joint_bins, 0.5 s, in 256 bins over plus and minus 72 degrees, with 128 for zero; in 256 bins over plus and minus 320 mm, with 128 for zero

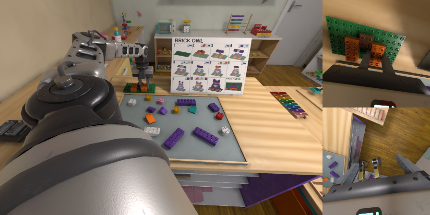R joints 132 32 -117 72 -57 98 -146, 495 -220 340, 0 0 -100, 0 -100 0, 110. L joints 89 85 -111 55 103 -72 25, 316 680 27, 0 0 -100, 84 -54 0, 30. Torso joints 335. Base. Head 60 43. Camera 81 71 454, 36 63 -68, 87 -50 0

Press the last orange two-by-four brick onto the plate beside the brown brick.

128 127 128 127 128 128 128 255 124 125 127 124 132 131 126 0 128 128 128 128 128 128
